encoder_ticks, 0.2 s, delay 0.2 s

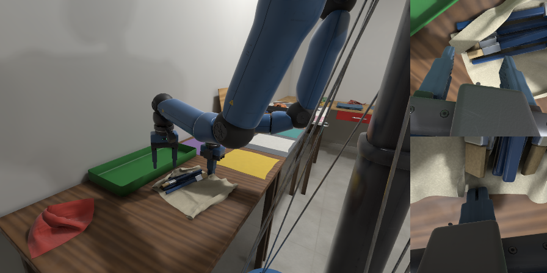R joints -20 0 86 -1 -86 -71, 412 -100 14, 1 -1 -100, 100 1 1, 2. L joints -16 14 83 0 -97 -26, 505 90 98, 0 0 -100, -67 -74 0, 60. Torso joints 776. Base. Camera -2 626 456, 50 -80 -32, -84 -54 4
1825,2048,3024,2042,1074,1242,2,1861,2206,2998,2049,941,1754,60,776,0,0,2048

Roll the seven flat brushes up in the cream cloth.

1825,2048,3023,2042,1075,1243,6,1882,2168,3057,2050,920,1540,68,776,0,0,2048
